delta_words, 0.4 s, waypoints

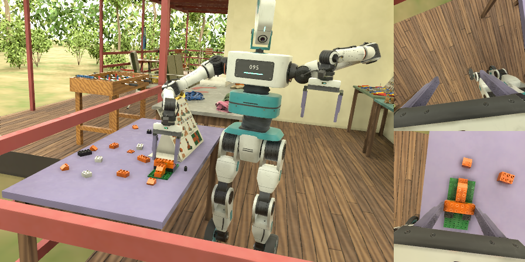R -114 555 1495, -3 99 -12, -97 -1 22, 95. L 562 292 1448, 0 100 0, -91 0 41, 128. Base. Camera 618, 2 26 96, 100 -7 0

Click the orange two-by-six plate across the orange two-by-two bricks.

R down 20 away 1 tipaway 0 close 10 L right 0 B500500500
